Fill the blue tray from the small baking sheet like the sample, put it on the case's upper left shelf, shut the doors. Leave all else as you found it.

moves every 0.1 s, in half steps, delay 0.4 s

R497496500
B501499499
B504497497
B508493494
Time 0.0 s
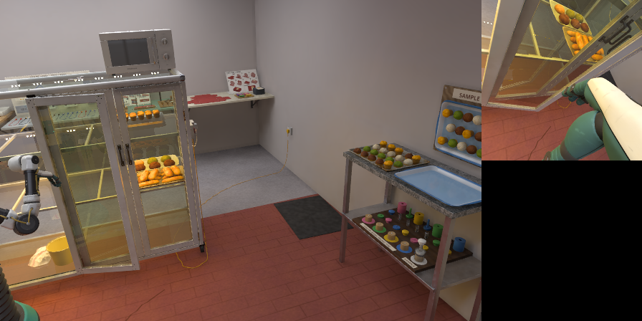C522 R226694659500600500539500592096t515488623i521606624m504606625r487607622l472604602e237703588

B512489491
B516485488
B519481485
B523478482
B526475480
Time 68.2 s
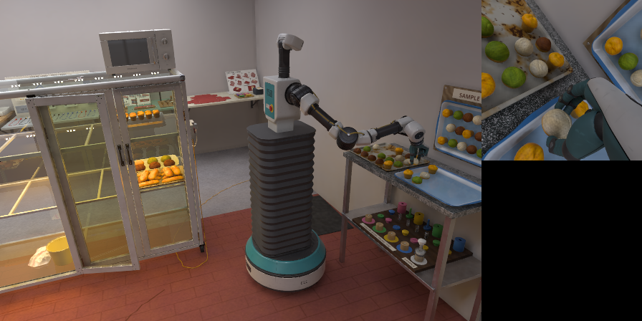C522 R718680660500600501574499567038t515520624i524573625m506573625r490541559l479541554e623638654

R499518412
R497522438
R496512471
hold
R495494503500500500500
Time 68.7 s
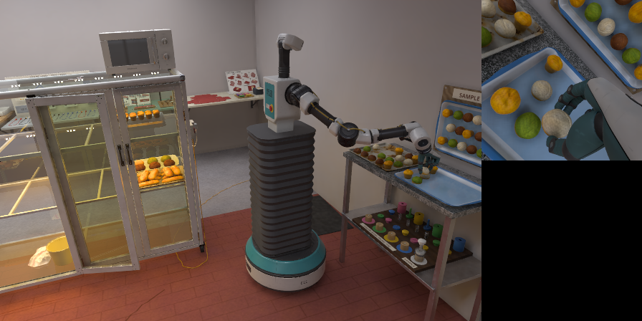C522 R719683634500600500586500550038t515520624i524573625m506573625r490541559l479541554e624632650

Rt499505500i499497500m500497500r500501499
hold
hold
Rt500506499i500496500m500497499
R496496505
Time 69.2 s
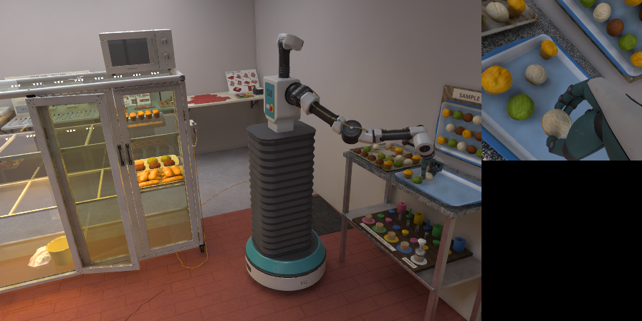C522 R719685630500600500586500551038t515520624i524572625m506572625r490541559l479541554e627630651

R495494506
hold
hold
hold
R495524503
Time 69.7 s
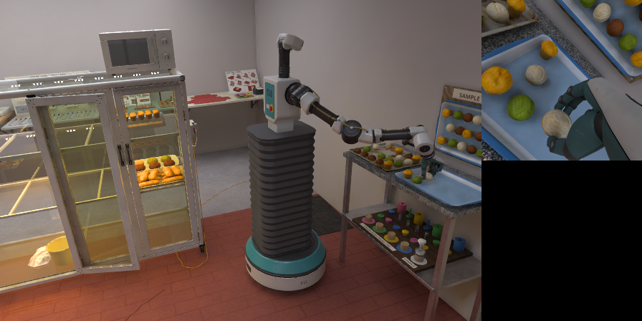C522 R719685630500600500586500551036t514520624i524571626m506572625r490542559l479541554e627631651

R495550503
R496560505
R498548504
R495526503t502505499
hold
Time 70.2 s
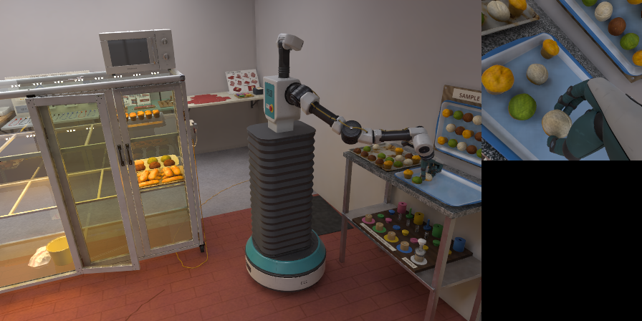C522 R718690630500600501586500551036t514520624i524571626m506572625r490542559l479541554e629631653

R492496503
hold
hold
R495494503t500502500i500499500m500499500
Rt500499500i500499500m500500501
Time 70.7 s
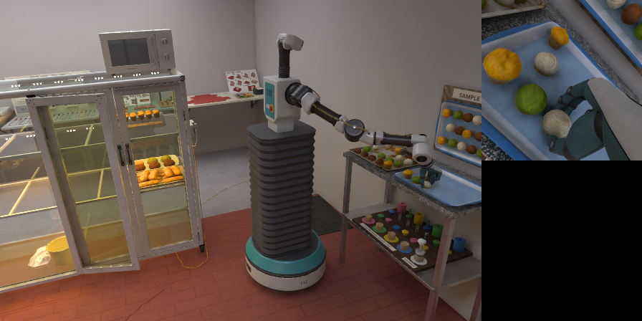C522 R719697630500600500586500551036t515521624i524571626m506571625r490542559l479541554e633631658

R493492505t500498500i500502500m500502500
R493484505t500496500i500504500m500504500
R494458502t500491500i500512500m500510500r500500502l500500501
R493430505i500510499r500500503
R488418521500498500500t500496500i500506499r500500504l500499502
R481424538500494500500i500501500
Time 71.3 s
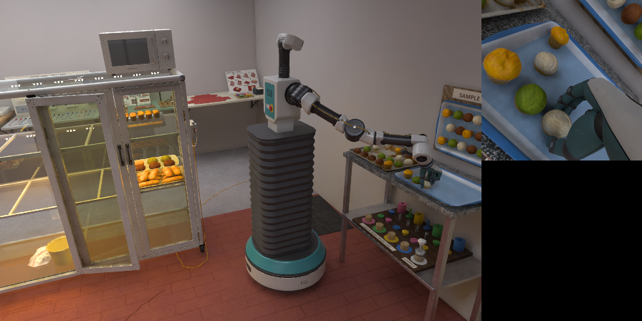C522 R719696631500600500586500551039t515519624i524573626m506573625r490542559l479541554e632631657

R472442564500488500500l500500502
R466466590500480500500r500500502l500500502
R460488609500474500500
R458496613502474499500l500500502
R458496616503474500500r500499501
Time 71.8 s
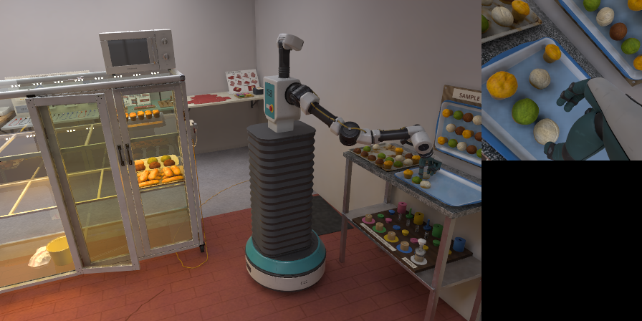C522 R717681635500600500585500553056t515511624i524583625m506582625r490542563l478540556e620631646

R459496615503476500500
R459496615500476500500r500499501l501499501
R458498613500476500500
R459496615500474500500
R461496614501474502500
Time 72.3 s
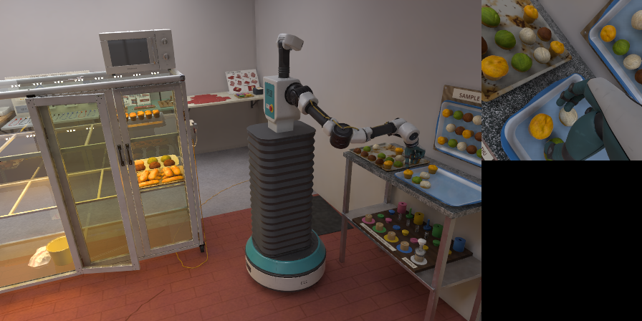C522 R707679662500600500572500569056t515511624i524583626m506582625r490541565l478540559e611632640

R459496615501476502500
R458498613500476500500
R460498612502474499500
R462496608500472500500
R464500602500478500500
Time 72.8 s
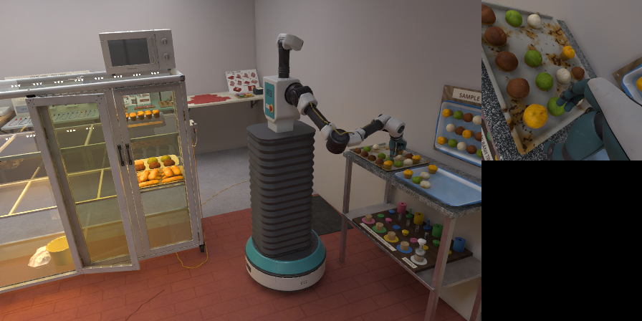C522 R697679690500600500555500583056t515511624i524583626m506582625r490540566l479539559e610644648

R465506596
R474506570
R487500536
hold
hold
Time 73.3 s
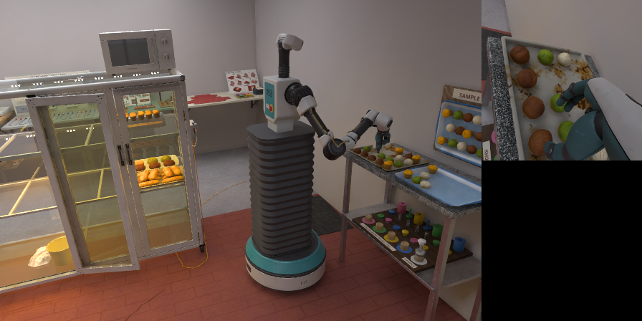C522 R687679717500600500538500593056t515511624i524583626m506582625r490540566l479539559e611662671

hold
hold
R498498501
R500500500
hold
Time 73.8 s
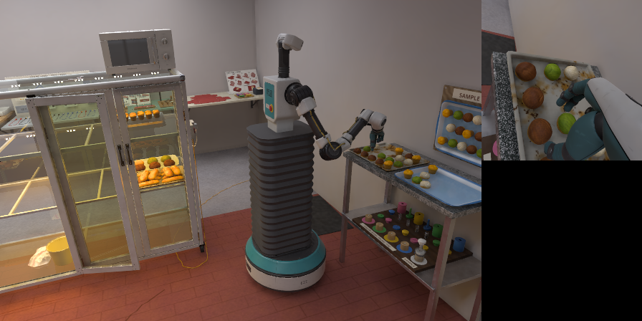C522 R685680723500600500537500593056t515511624i524583626m506582625r490540566l479539559e610665677

hold
hold
R500500503t500501500i500499500m500499500
R500520503t500504500m500498500
R500542503t500506500i500497500m500497500r500500498l500500498
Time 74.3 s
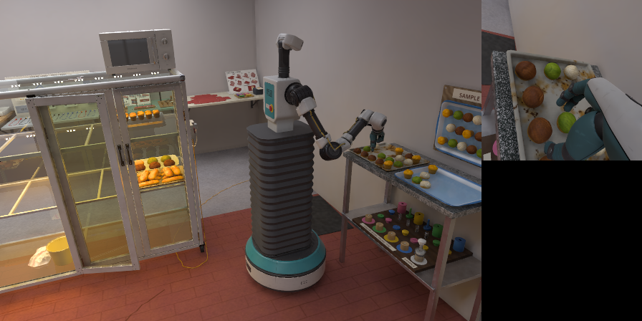C522 R685680723500600500537500593056t515511624i524583626m506582625r490540566l479539559e610665677

R498558504t500502500i500499500m500499500r499500500l500500501
R498560504t500499500i500499500r500500501l500500501
R500552503500500500500i500499500
R498538501
R498520501
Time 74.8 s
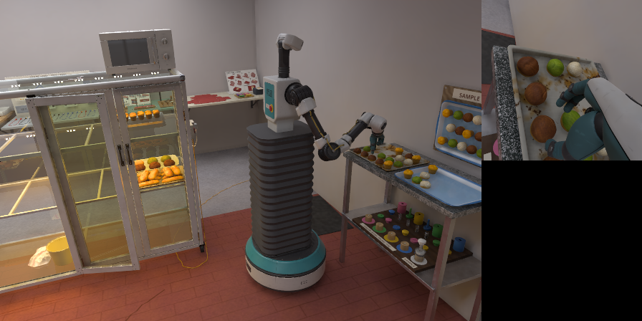C522 R685688723500600500537500593049t515516624i524580626m506580625r490540565l479539559e608667679

hold
hold
hold
hold
Rt500505500i500495500m500495500
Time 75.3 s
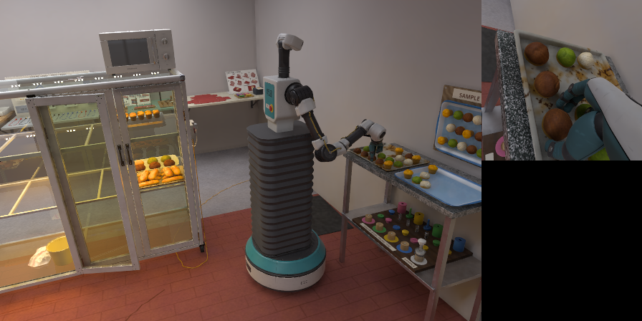C522 R685697723500600500537500593051t515514624i524580626m506580625r490540566l479539560e605669681

hold
Rt500505500i500494500m500495500
R498498501t500504500i500494500m500495500
Rt500499500i500499500m500495500
Rt500503499i499498499m500499499
R498492501t501507499i499497499m500499499r500500497l500500498
R498466501t501507499m500500499
R500434500m500498500r500500497l501500497
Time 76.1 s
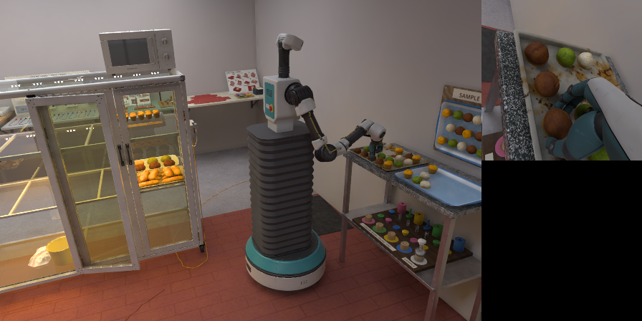C522 R685697724500600500537500593042t515516624i524574626m506573626r490540566l479539560e605669681

R506418484500504500500i500496500r500500497
R512422465500510500500t500505500l501501498
R520448439500522500500r500501497l500500498
R526476420500532500500t500506499m500497499l500500498
R531494402500540500500
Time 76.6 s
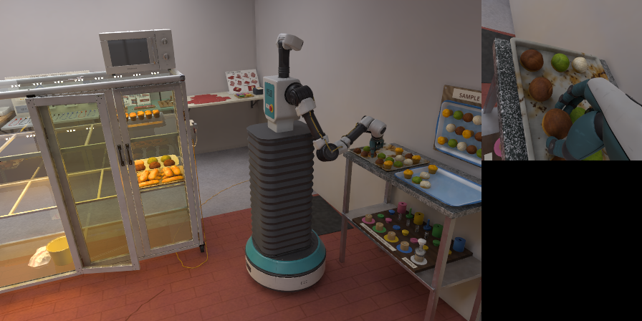C522 R686685721500600500539500592040t515519624i524573626m506573625r491540562l479539556e608666677

R533496395500542500500
R537498393500542500500t500506499i500496499r499501499l500501499
R537498393500540500500
R536498396500540500500
R537496393499540498500
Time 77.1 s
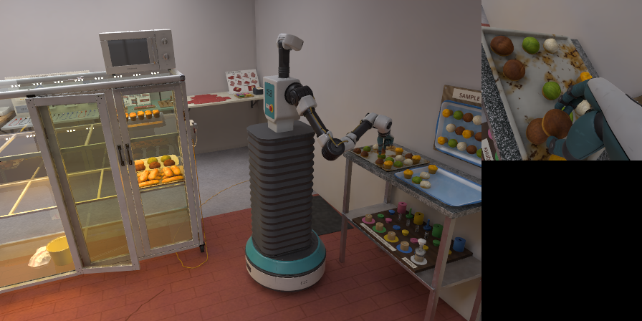C522 R693680702500600500562500579039t515519624i524573626m506573625r491541560l479540554e608652654

R537496393499542498500
R535498394499540498500
R535498394500540500500
R537498393498540501500
R538496392498542501500
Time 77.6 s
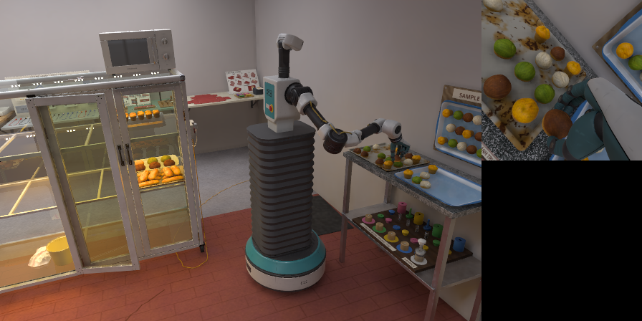C522 R703680674500600501585500552038t515520624i524572625m506572625r490542559l478541553e605635639

R536498396497542500500
R537498393499542498500
R535498394499540498500
R531500409497538500500
R526502423497534500500
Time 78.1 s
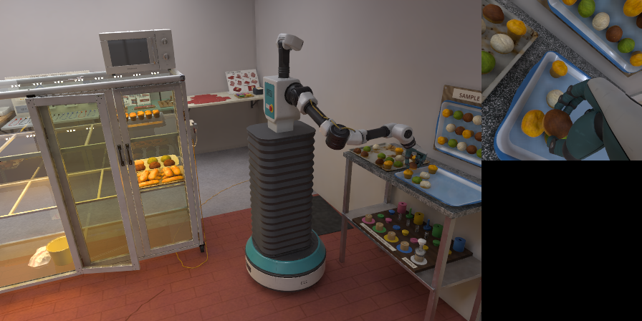C522 R712680647499600501598500519037t515520624i524572625m506572625r490542559l478541553e608631639

R523512429498522501500t502505500
R523522432
R515522460
R505510487
hold
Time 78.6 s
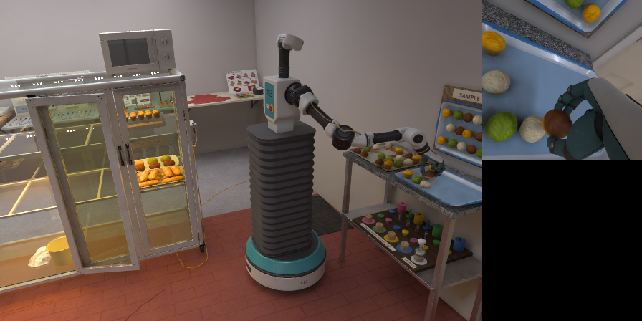C522 R720682623500600501599500489037t515520624i524572625m506572625r490542559l478541553e619635647

hold
Rt500506499
hold
hold
R496494505
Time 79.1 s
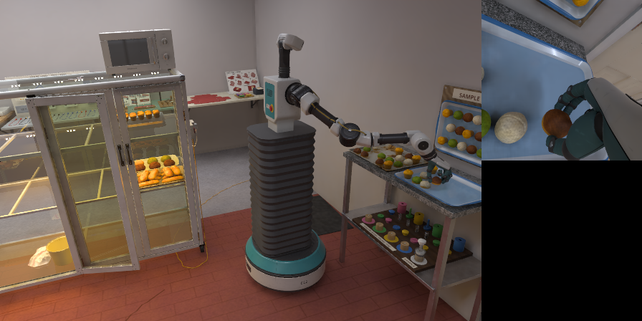C522 R723685617499600500599501488037t516520624i524572625m506572625r490542559l478541553e625634652

hold
hold
hold
R496522501
R496548501
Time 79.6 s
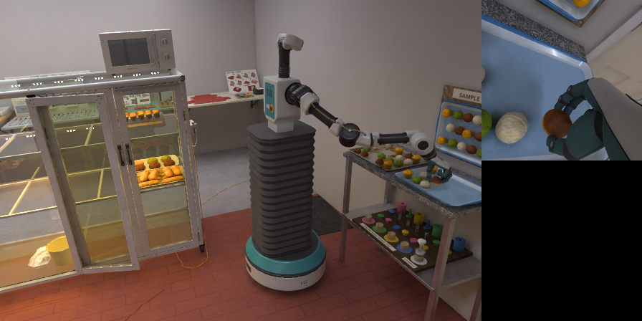C522 R723685618500600500599500489037t515520624i524572625m506572625r490542559l478541553e625634652

R495560503
R497546502499500498500
R497526502
R497506502
hold
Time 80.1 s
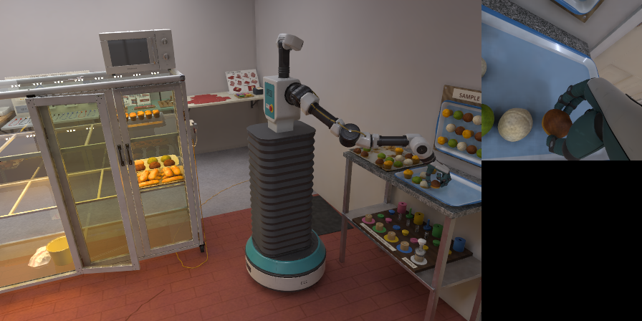C522 R722694617499600501599501489036t515521624i524572625m506572625r490542559l478541553e627636655

hold
Rt499505499i499496499m500498500
hold
Rt499503500i499497500
R495494503t500501500i500499500m500499500
R495492503t501499500i501501500m500501500
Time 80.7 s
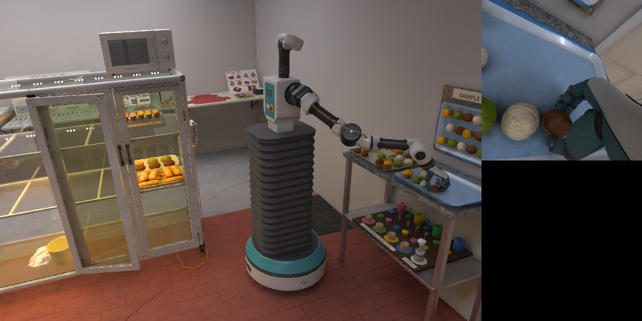C522 R723697617500600500599500489036t515521624i524572625m506572625r490542559l478541553e629636657

R495492503t501497500i501504500m500504500
R495486503t501495500i500506500m500506500
R495462503t500492500i500509500m500509500r500499503l500499502
R495434506t500494500i499507500r500499505l500499504
R493414525500504500500
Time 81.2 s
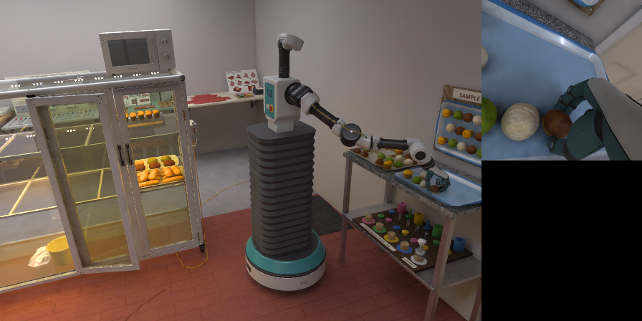C522 R723696617500600500599500489038t515519624i524573625m506572625r490542559l478541553e628636657

R490414551500510500500t500499500r500500504l501500503
R488442583500516500500r500500502
R487472605500522500500r500500502
R480492617502522499500l500500501
R476496618502522499500
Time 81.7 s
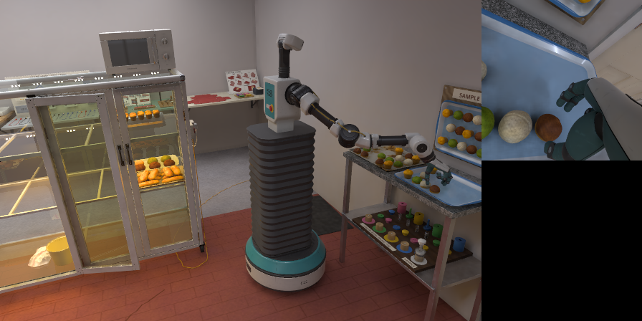C522 R722682622500600500599500486056t515511624i524582625m506582625r490541564l478539558e621636649

R466498610501524502500
R457498609501528502500
R451496606501528502500
R447496604500526500500
R446498603500524500500
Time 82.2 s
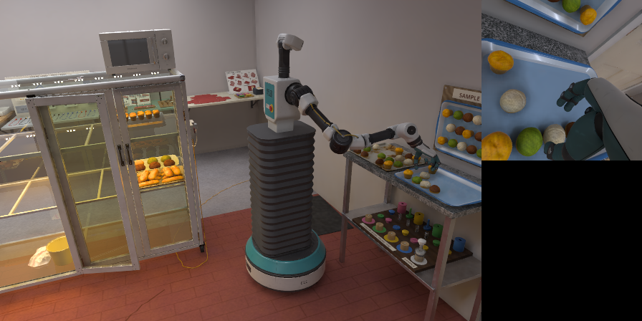C522 R718679646501600500595499469056t515511624i524582625m506582625r490541566l478539559e614645652

R446498603501524502500
R447498604501524502500
R445498606501524502500
R447500602500524503500
R449500600500524503500
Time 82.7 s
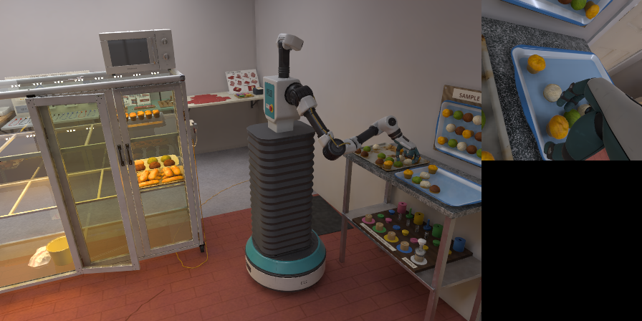C522 R704679674501600500584499446056t515511624i524582625m506582625r490541566l478539559e610662670

R455504596500516503500
R462506584
R477504551
R489502523
R497498502500500500500
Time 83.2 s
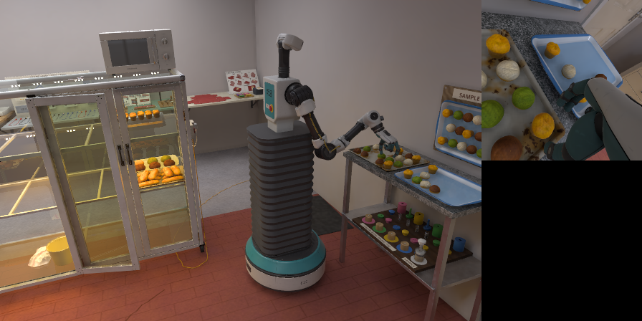C522 R692679697500600500572500431056t515511624i524582625m506582625r490541566l478539559e605672705

hold
hold
hold
R500498503
R501498502
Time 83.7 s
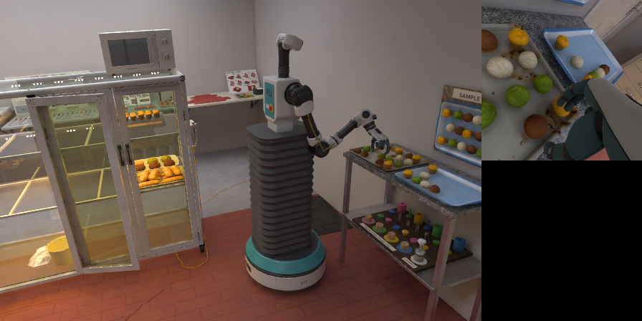C522 R688680705500600500572500430056t515511624i524582625m506582625r490541566l478539559e603673713

hold
hold
hold
B500501501
B498508507
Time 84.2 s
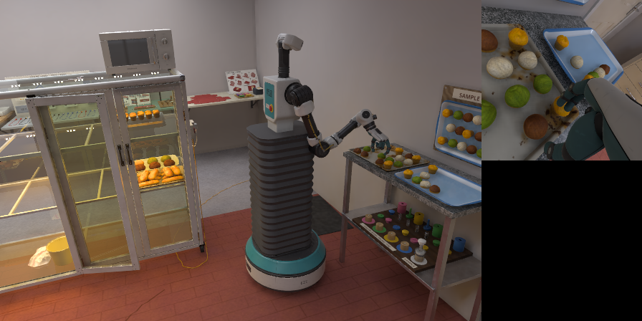C522 R688680705500600500572500430056t515511624i524582625m506582625r490541566l478539559e603673713

B494520518
B490532529
B488539535
B489539534
B491532527
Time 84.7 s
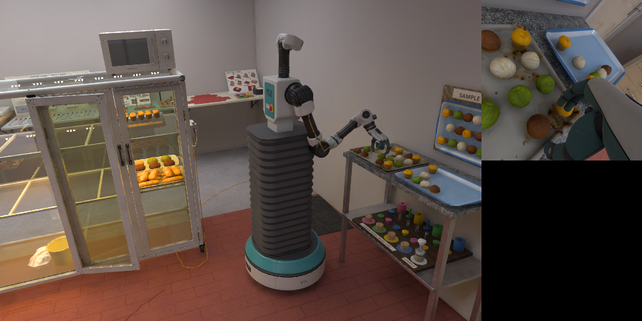C522 R688681710499600501573501432056t515511624i524582625m506582625r490541566l478539559e601673717

B495518516
hold
hold
hold
hold
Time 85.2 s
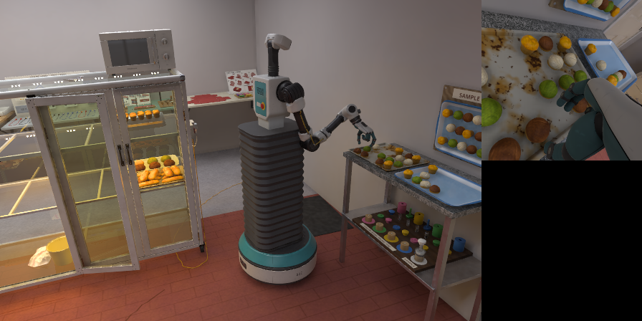C522 R678679742500600499580499440056t515511624i524582625m506582625r490541566l478539559e594673736

hold
hold
hold
hold
hold
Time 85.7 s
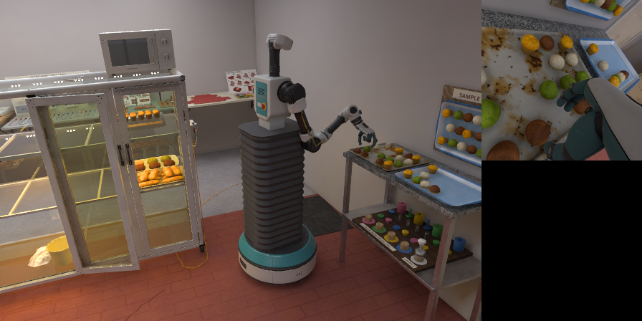C522 R680680740500600500580500440056t515511624i524582625m506582625r490541566l478539559e594673736

hold
hold
R498520504t500504500i500498500m500499500
R498544504t500507500i500497500m500497500r500500498l501500498
R497560502t500503500i500499500m500499500r500499500l501500500
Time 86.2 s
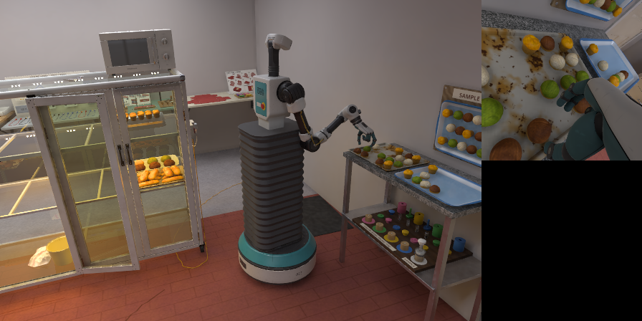C522 R680680739500600500580500440056t515511624i524582625m506582625r490541566l478539559e594673736

R498558501t500498500
R500550503r500500501
R498540504l500500501
R498520504
R498506501
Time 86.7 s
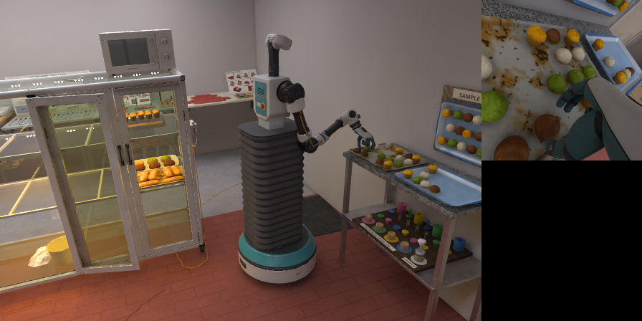C522 R680691740500600500580500440051t515515624i524581625m506581625r490540566l479539559e589674734

hold
hold
hold
hold
R497496500
hold
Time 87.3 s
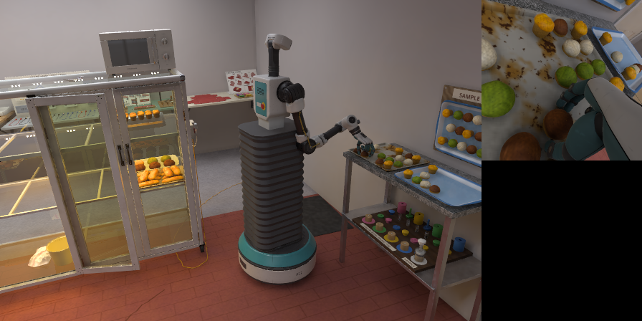C522 R680696740500600500580500440053t515513624i524581625m506581625r490540566l479539560e587675734

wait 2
Rt500505500i500495500m500495500
hold
Rt500505500i500495500m500495500
Rt500504500i500495500m500495500
Rt500504500i500495500m500495500
Rt499500500i500499500m500499500
Rt500505499i500499499m500499499r500500499l500500499
Rt501506499r500500497l500500497
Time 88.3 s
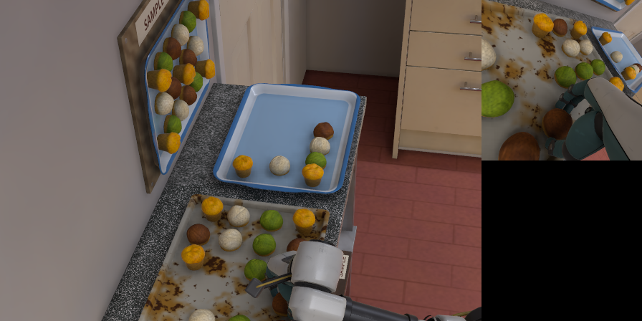C539 R505769478500600500465500594043t515517624i524576625m506576625r490540566l479539560e586747434

R501480498t501507499i500497499m500497499
R501452498r500500497l501500497
R497426507502498501500t500505500r500500497
R491418522500494500500l500501498
R482432549500486500500r500501498l500501498
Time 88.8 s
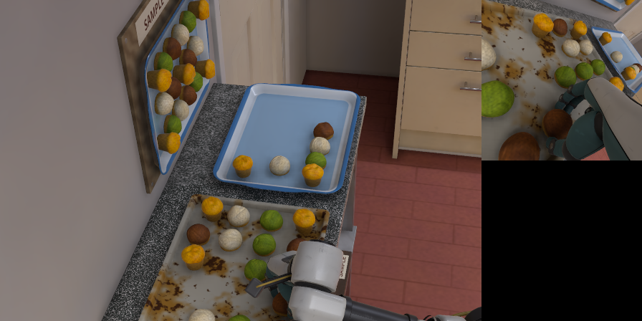C539 R505768478500600500465500594040t515519624i524574625m506574625r490540564l479539557e586747434

R473460577500476500500
R469486597500468500500
R466496605500466500500t500506499i499497500m500497500r500501499
R466498605500466500500
R464498604502466501500
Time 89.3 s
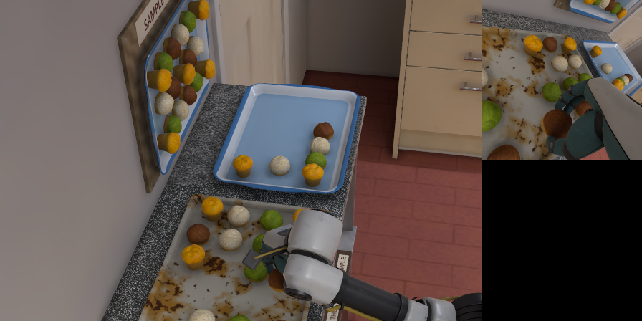C539 R502753484500600500458500591039t515519625i524573625m506573625r490541560l479540554e579744447

R466498599501468503500
R468496590501472503500
R477496566499480502500
R489496532
hold
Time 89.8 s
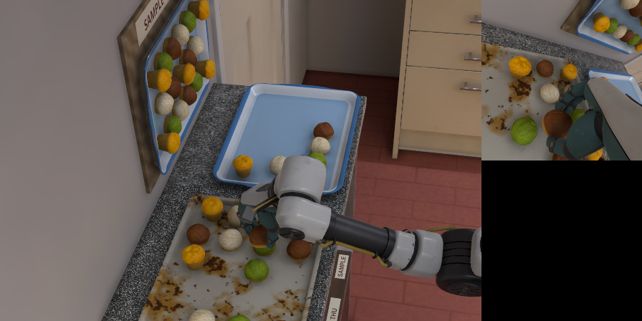C539 R493753511501600500434500575038t515520624i523573625m506573625r490542559l479541554e581733473

hold
R502498494502500501500
R502498496
hold
hold
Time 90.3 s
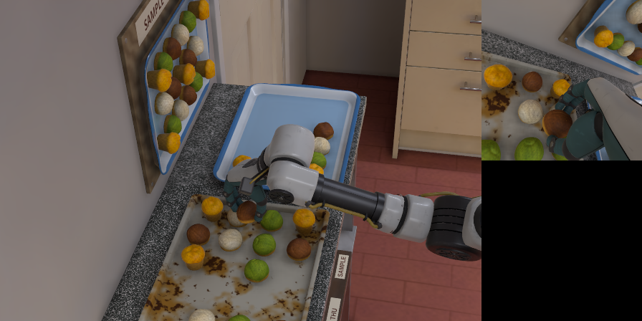C539 R489753522500600499426500567037t515520624i523573625m506573625r490542559l479541554e579728479

B501495498
B502485494
B504474490
B505464486
Ri500497500m500497499 B507456483
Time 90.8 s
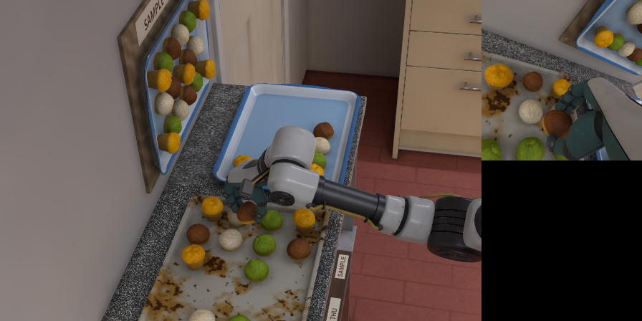C539 R489753522500600500426500567037t515521624i523573625m506573625r490542559l479541554e579728479

B507450480
B508448479
B507447479
B507450480
R502494494 B506454482
